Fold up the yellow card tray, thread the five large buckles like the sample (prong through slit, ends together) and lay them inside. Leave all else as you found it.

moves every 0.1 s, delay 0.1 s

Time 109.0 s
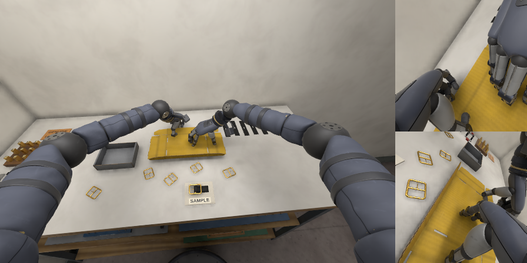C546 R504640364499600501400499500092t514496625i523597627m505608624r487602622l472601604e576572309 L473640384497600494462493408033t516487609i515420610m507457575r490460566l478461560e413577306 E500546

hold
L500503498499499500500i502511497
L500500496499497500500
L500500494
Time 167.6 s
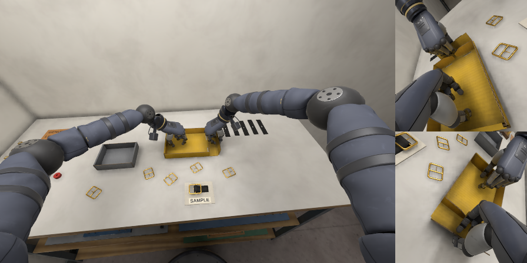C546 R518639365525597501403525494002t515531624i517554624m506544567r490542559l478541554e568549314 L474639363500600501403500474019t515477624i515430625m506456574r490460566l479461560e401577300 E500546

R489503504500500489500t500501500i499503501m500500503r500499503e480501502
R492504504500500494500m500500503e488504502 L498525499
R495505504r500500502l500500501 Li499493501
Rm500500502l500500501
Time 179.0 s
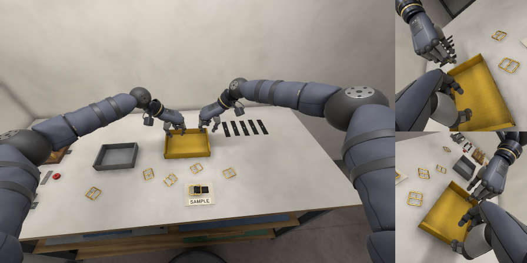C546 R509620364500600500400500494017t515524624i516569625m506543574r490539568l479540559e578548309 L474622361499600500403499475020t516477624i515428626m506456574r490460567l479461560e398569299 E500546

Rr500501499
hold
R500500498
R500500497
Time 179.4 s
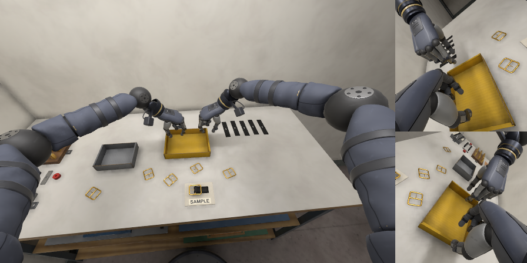C546 R508620364500600500400500494017t515524624i515569625m506543574r490540567l479539560e578548310 L474622361499600500403499475021t515478625i515428626m506456574r490460567l479461560e398569299 E500546

R500499497 L500501499
hold
hold
R500500499
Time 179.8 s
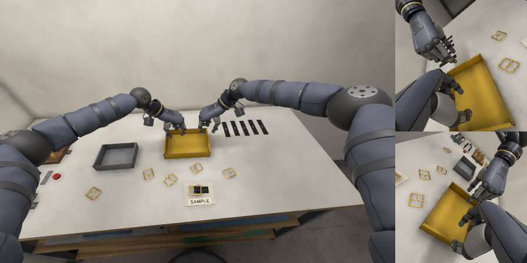C546 R508619363500600500400500494017t515524624i515569625m506543574r490540567l479539560e579548309 L474622361499600500403499475021t515478625i515428626m506456574r490460567l479461560e398569299 E500546

hold
R500499500 L500498500
R500492500e499492500 L500492500e500489501
R500483500e500483500 L500484500e500481501
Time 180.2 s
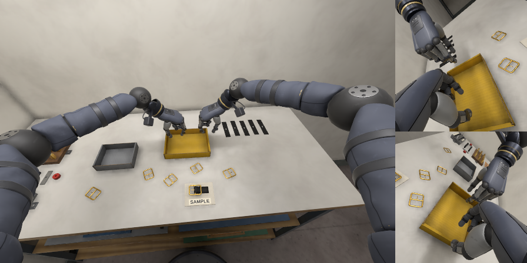C546 R508619363500600500400500494017t515524624i515569625m506543574r490540567l479539560e579547309 L474622361499600499403499475021t515478625i515428626m506456574r490460567l479461560e398569299 E500546

R500478499e500479500 L500479500e500478500
R500480499e500480500 L500480498e500480500
R500486500e499484500 L500485499e500484500
R500494500 L500494500
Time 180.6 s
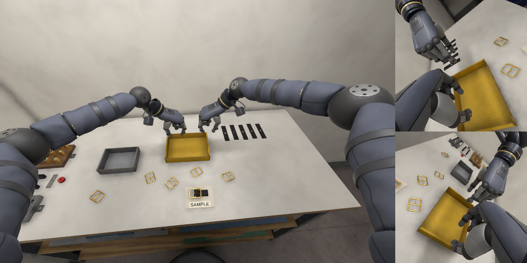C546 R508619363500600500400500494017t515524624i515569625m506543574r490540567l479539560e579548309 L474621361499600500403499475021t515478625i515428626m506456574r490460567l479461560e397569299 E500546

hold
hold
hold
hold
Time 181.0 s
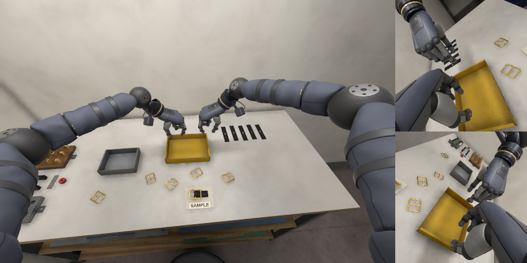C546 R508619363500600500400500494017t515524624i515569625m506543574r490540567l479539560e579547309 L474622361499600500403499475021t515478625i515428626m506456574r490460567l479461560e397568299 E500546

hold
Lt499504501i499495501
Lt499514501i499484501
Lt500525500i500477500
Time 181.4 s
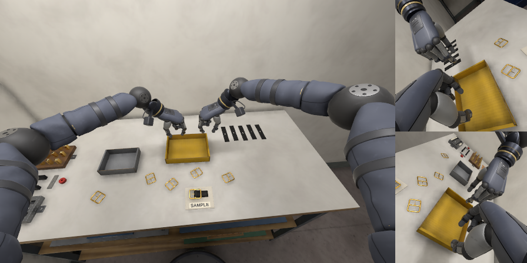C546 R508619363500600500400500494017t515524624i515569625m506543574r490540567l479539560e579547309 L474622361499600500403499475025t515480625i515425627m506456574r490460567l479461560e397568299 E500546

Lt501528498i501473497
Lt501521497
R500500500
hold
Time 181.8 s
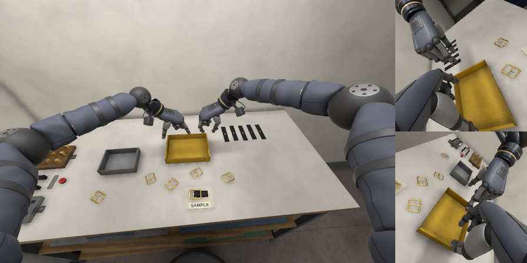C546 R508619363500600500400500494017t515524624i515569625m506543574r490540567l479539560e579547309 L474622361499600500403499475069t515510624i515396624m506456574r490460567l479461560e397568299 E500546

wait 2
R499500500
R497499502501501502500
R494499506503502504500
R492498509505502506500
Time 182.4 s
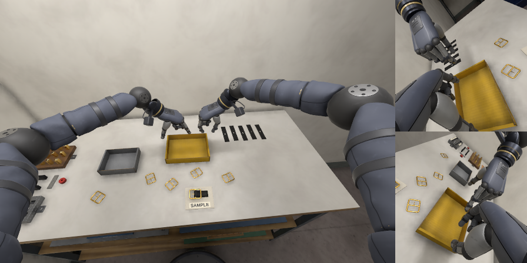C546 R508619364499600501400499495017t515524624i515569625m506543574r490540567l479539560e579547309 L474622361499600500403499475072t516512623i516395624m506456574r490460567l479461560e397568299 E500546

R489497512506503507500
R487496516508505509500
R485494519509506510500
R485492522511507512500
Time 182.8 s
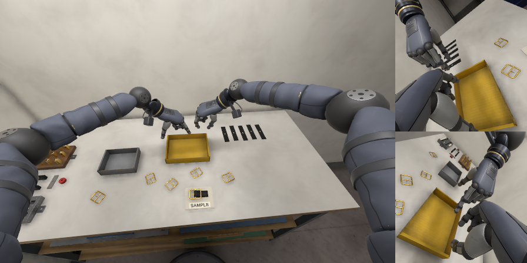C546 R503617369489599510401489499017t515524624i515569625m506543574r490540567l479539560e580550309 L474622361499600500403499475072t516512623i516395624m506456574r490460567l479461560e397568299 E500546

R487490526512509513500
R490488530513512513500
R494485534515514513500
R499484536516516513500e505515496
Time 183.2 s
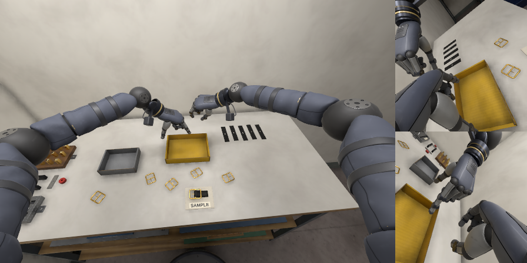C546 R496613381474592529405470509017t515524624i515569625m506543574r490540567l479539560e581556309 L474622361499600500403499475072t516512623i516395624m506456574r490460567l479461560e397568299 E500546

R506483538516518513500e504516497
R514483540515521513500
R524484541515524511500
R535485540514527510500
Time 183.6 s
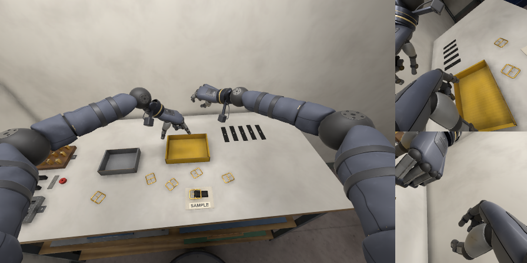C546 R498605399469577556417449524017t515524624i515569625m506543574r490540567l479539560e582563308 L474622361499600500403499475072t516512623i516395624m506456574r490460567l479461560e398568299 E500546

R545488536513530508500e506521493
R556493532511533506500e506522491
R566499526508535504500e505522491
R575506518505536503500e506523490
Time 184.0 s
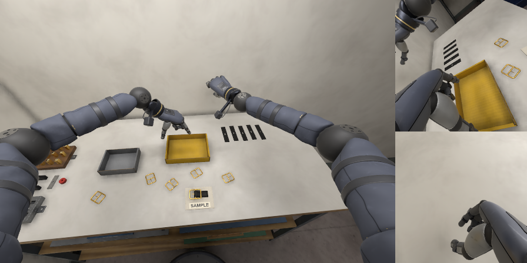C546 R518600416491561578440434545017t515524624i515569625m506543574r490540567l479539560e584572305 L474622361499600500403499475072t516512623i516395624m506456574r490460567l479461560e397568299 E500546

R582512509502538501500e505523490
R587519498499539499500e505522489
R587523487496540499500e503521489
R585525477491540499500e501520490
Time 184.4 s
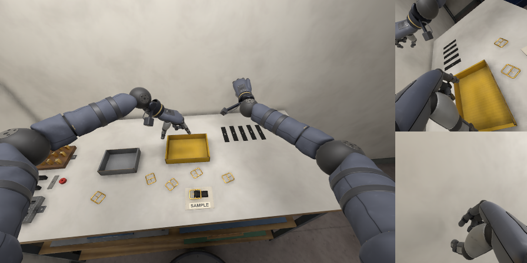C546 R555605420534559573473431568017t515524624i515569625m506543574r490540567l479539560e587581300 L474622361499600500403499475072t516512623i516395624m506456574r490460567l479461560e397568299 E500546

R577525470484538501500e498518492
R560524468479531506500e495514495
R537519474477520510500e492510497
R517512483479508514500e492506501
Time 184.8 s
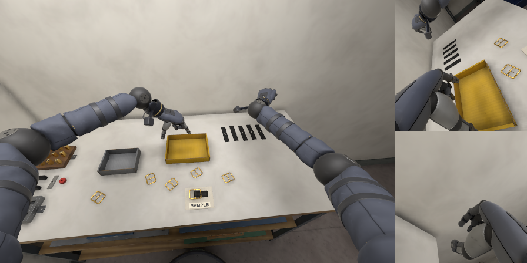C546 R589616407561572532517448584017t515524624i515569625m506543574r490540567l479539560e587589296 L474622361499600500403499475072t516512623i516395624m506456574r490460567l479461560e397568299 E500546

R504507489482500516500e493504501
R499504492485496517500e494502502
R497504492487494518500e494502502
R496503492489492517500e495503501
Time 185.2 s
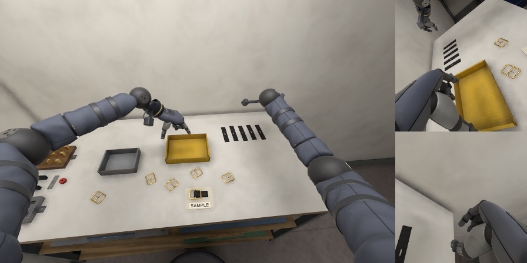C546 R593621400544590507529479593017t515524624i515569625m506543574r490540567l479539560e584591296 L474622361499600500403499475072t516512623i516395624m506456574r490460567l479461560e397568299 E500546

R494502493491491516500e495503501
R493501494493490516500e495503501
R493500495495490515500e496502500
R493499496497490514500e497502500
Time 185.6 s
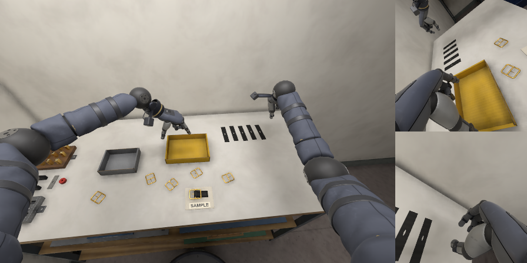C546 R589622397520598497519499598017t515524624i515569625m506543574r490540567l479539560e582593297 L474622361499600500403499475072t516512623i516395624m506456574r490460567l479461560e397568299 E500546

R494498496499490513500e497503500
R495497496500491511500e497503499
R496497497501492509500e498502499
R496497498501493508500e498501499
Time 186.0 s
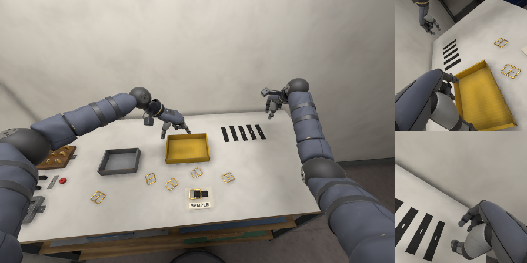C546 R586622395501600496504504600017t515524624i515569625m506543574r490540567l479539560e581593297 L474622361499600500403499475072t516512623i516395624m506456574r490460567l479461560e397568299 E500546

R496498498501495507500e498501500
R497498499502496506500e499502499
R499498499502497504500
hold
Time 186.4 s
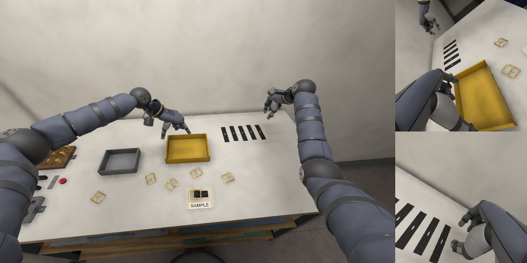C546 R584621394490600498495501600017t515524624i515569625m506543574r490540567l479539560e580594296 L474622361499600500403499475072t516512623i516395624m506456574r490460567l479461560e397568299 E500546

hold
hold
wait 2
R500499501
hold
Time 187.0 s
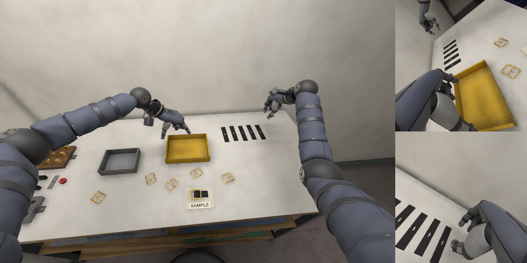C546 R584621394489599499494501600017t515524624i515569625m506543574r490540567l479539560e580594296 L474622361499600500403499475072t516512623i516395624m506456574r490460567l479461560e397568299 E500546

R500500500500499500500
R500500500
hold
Rt500503500i500498500 L500499500500499500500t499492502i499503501
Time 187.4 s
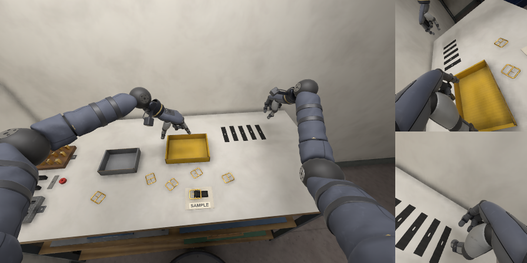C546 R584621395489599499493501600017t515524624i515569625m506543574r490540567l479539560e580594296 L474622361499600500403499475072t516512623i516395624m506456574r490460567l479461560e397568299 E500546

Rt500506499i500495499r500500499 L502497498499495500500t499484501i499511501
Rt500502500i500499500 L506495496497489499500t500484499i500512501
R500503499t500506499i500494499l500500499 L514495491496481498500t500489495i500512497
R500508499t501516495i502484495m500500497r500500497l500500498 L523497485495475497500t500491490i500512489
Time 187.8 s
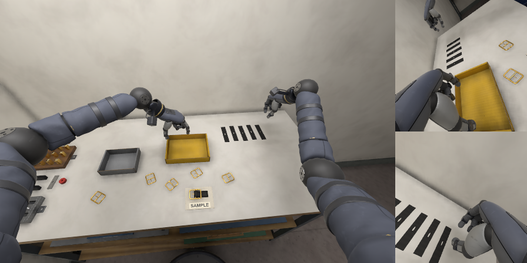C546 R584621395489599499493501600012t515528624i515567625m506543574r490540566l479539560e580594296 L476621359500600496407499463050t515496623i515407625m506456574r490460567l479461560e397567299 E500546

R500512500t500501500i500499500m500501500r499500500l500501500 L529501480494473496500t501490485i501513483
R500513500t501507499i501494499m500501499r500501499l500501499 L533505478494472495500t501492490i501509488
R500513500t499491503i498509503m500500502r500500502l500500501 L534508476494472495500t499494497i500504500m500500499r500499499l500500499
R500512500i499506502r500500501 L535510475495472495500t500499497i500500498m500501500l500501500
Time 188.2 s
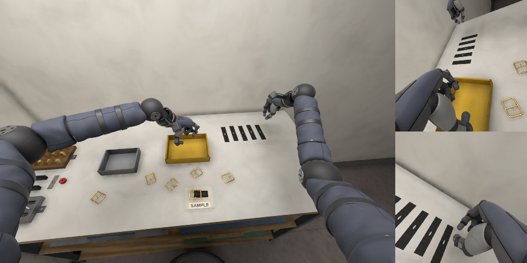C546 R584626395489599499493501600000t516536622i516559623m506544573r490540565l479540558e580595296 L489622350509599490429500430030t516485610i516422610m506456574r490460566l479461560e397566299 E500546

R500512500 L535510475496471494500t500498499i501503498m500500499
R500512500 L536511475497471493500t501491498i502510495m500500497r500500497l500500498
R500512500 L536512475497471493500t500500498i500499498m500500501r500500501l500499500
R500511500 L535513475498472493500t500502498i499497499l500500501
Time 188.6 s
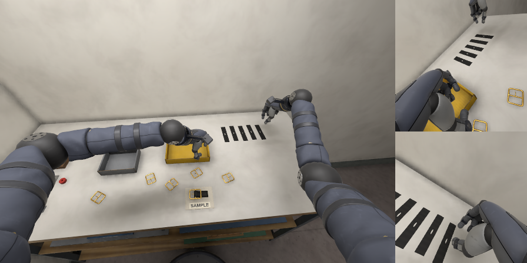C546 R584631395489599499493501600011t515528624i515565626m506543574r490540566l479539559e580597295 L505627339522597491464499407021t516479608i517429608m506456572r490459564l479461558e404574301 E500546

R500510499 L534515476499472493500i499495500m500500502
R500508499 L533515476500471492500e543534498
L531516477501471492500e545533495
L528517479501473493500e545532490
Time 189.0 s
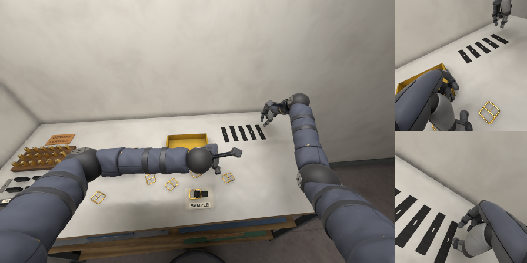C546 R584635395489599499493501600011t515528624i515565626m506543574r490540566l479539559e579598294 L520633329535594502506500400028t516483607i516424607m506457574r490459566l478461560e421589301 E500546

L519516485501477495500e536527488
L510513491502483496500e524518490
R499500500 L504508496501491498500
L501503499500497499500
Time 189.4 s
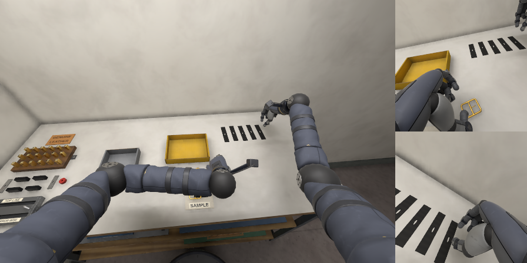C546 R584635395489599499493501600011t515528624i515565626m506543574r490540566l479539559e579598294 L527639324539591515535500406028t516483607i516424607m506457574r490459566l478461560e436600297 E500546

hold
hold
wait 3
L499500501
hold
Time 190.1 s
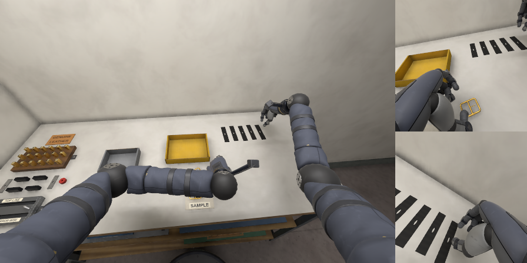C546 R584635395489599499493501600011t515528624i515565626m506543574r490540566l479539559e579598294 L527639324539591515536500407028t516483607i516424607m506457574r490459566l478461560e437601297 E500546

hold
R500500500
hold
R501506500 L500506500500499500500
R502520500500499500500 L501520499500497500500
R503530500500498501500 L501529498500497500500
